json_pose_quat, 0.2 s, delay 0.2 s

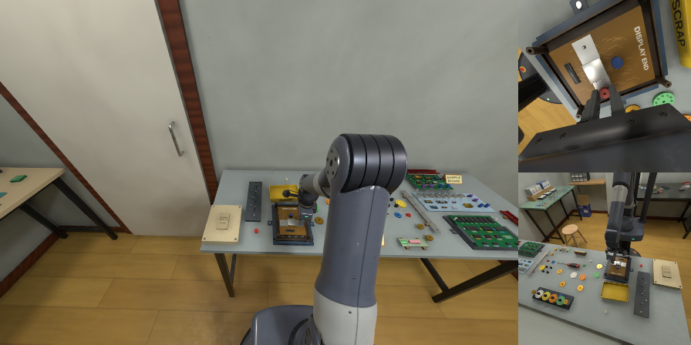R 478 -25 852, 1 0 -100, 99 -12 1, 19. Base. Camera 26 155 1505, 77 1 -64, 2 -100 0
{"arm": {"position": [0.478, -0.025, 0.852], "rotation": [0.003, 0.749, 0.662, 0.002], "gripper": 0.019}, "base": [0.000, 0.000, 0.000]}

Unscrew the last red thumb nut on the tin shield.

{"arm": {"rotation": [0.003, 0.368, 0.930, 0.001], "gripper": 0.013}}
